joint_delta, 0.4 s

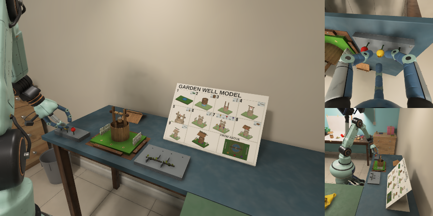R joints -54 20 118 -57 49 40, 337 270 71, 43 -28 -86, 54 84 0, 33, tips 0 -25 147, 21 12 146, -21 13 147. Torso joints 184. Base. Camera -148 -398 454, 87 31 -37, 35 -94 4

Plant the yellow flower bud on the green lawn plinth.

R503517504482486523499i500500500m500501500 B500500500
